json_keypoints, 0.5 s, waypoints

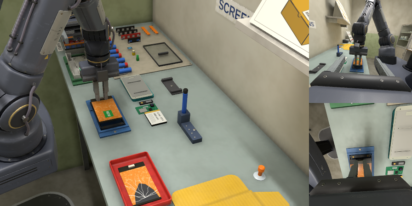R 342 -82 42, -1 -1 -100, 98 -21 -1, 15. L 371 101 164, -20 -98 0, -98 20 0, 94. Base. Camera -14 -908 640, 46 68 -58, 83 -55 1
{"right": {"points": [343.8, -81.0, 161.5, 325.2, -78.3, 41.7, 359.1, -85.5, 41.3]}, "left": {"points": [395.4, 218.0, 163.5, 315.4, 112.1, 163.7, 426.6, 88.9, 163.6]}, "base": [0.0, 0.0, 0.000]}

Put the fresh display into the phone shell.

{"right": {"points": [348.3, -81.9, 150.8, 332.5, -82.2, 31.4, 352.1, -86.2, 30.5]}, "left": {"points": [395.7, 218.0, 163.4, 315.6, 112.1, 163.6, 426.9, 89.0, 163.5]}, "base": [-0.1, -0.1, 0.000]}
